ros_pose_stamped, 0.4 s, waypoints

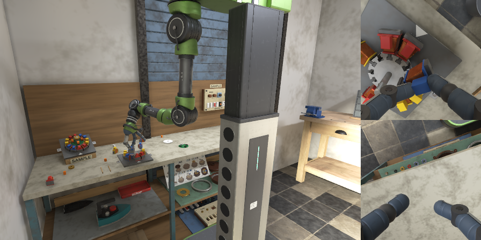R 268 -478 298, 0 0 -100, 24 97 0, 66, tips 0 -21 146, 12 104 128, -12 21 147. L 372 409 103, 4 -2 -100, -53 85 -4, 56, tips 0 15 145, 12 -104 128, -12 -12 144. Base. Camera -701 689 519, 85 -48 -23, -50 -87 -1
right_pose: {position: {x: 0.2680, y: -0.4779, z: 0.2978}, orientation: {x: 0.123, y: 0.992, z: 0.002, w: 0.001}}
right_gripper: {position: 0.0664}
right_thumb: {thumb_x: 0.0000, thumb_y: -0.0212, thumb_z: 0.1456}
right_index: {index_x: 0.0115, index_y: 0.1037, index_z: 0.1281}
right_middle: {middle_x: -0.0115, middle_y: 0.0210, middle_z: 0.1470}
left_pose: {position: {x: 0.3721, y: 0.4094, z: 0.1035}, orientation: {x: -0.275, y: 0.961, z: -0.016, w: 0.017}}
left_gripper: {position: 0.0558}
left_thumb: {thumb_x: 0.0000, thumb_y: 0.0151, thumb_z: 0.1448}
left_index: {index_x: 0.0115, index_y: -0.1036, index_z: 0.1280}
left_middle: {middle_x: -0.0115, middle_y: -0.0120, middle_z: 0.1436}
base: {forward: 0.0000, left: 0.0000, turn_left: 0.000}

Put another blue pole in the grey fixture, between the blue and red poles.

right_pose: {position: {x: 0.2677, y: -0.4781, z: 0.2977}, orientation: {x: 0.123, y: 0.992, z: 0.003, w: 0.001}}
right_gripper: {position: 0.0658}
right_thumb: {thumb_x: 0.0000, thumb_y: -0.0214, thumb_z: 0.1458}
right_index: {index_x: 0.0115, index_y: 0.1040, index_z: 0.1284}
right_middle: {middle_x: -0.0115, middle_y: 0.0209, middle_z: 0.1470}
left_pose: {position: {x: 0.3716, y: 0.4094, z: 0.1007}, orientation: {x: -0.270, y: 0.963, z: -0.015, w: 0.014}}
left_gripper: {position: 0.0409}
left_thumb: {thumb_x: 0.0000, thumb_y: 0.0048, thumb_z: 0.1405}
left_index: {index_x: 0.0115, index_y: -0.1029, index_z: 0.1286}
left_middle: {middle_x: -0.0115, middle_y: 0.0005, middle_z: 0.1382}
base: {forward: 0.0001, left: 0.0001, turn_left: 0.000}
